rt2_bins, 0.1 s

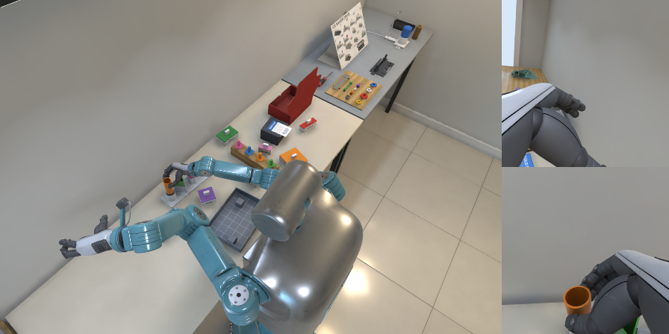R 677 -32 140, 23 67 -70, 95 -32 0, 30, tips 15 24 124, 21 69 125, 5 68 125. L 477 379 544, 84 -14 -53, -17 -99 0, 96, tips 15 12 123, 21 -106 124, 4 -106 125. Base. Camera -112 453 1381, 35 -50 -79, -79 -61 3

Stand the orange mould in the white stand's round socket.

0 128 128 123 128 128 128 216 128 128 128 128 128 128 128 128 128 128 128 128 128 128 128 0 128 128 128 128 128 128 128 128 128 128 128 128
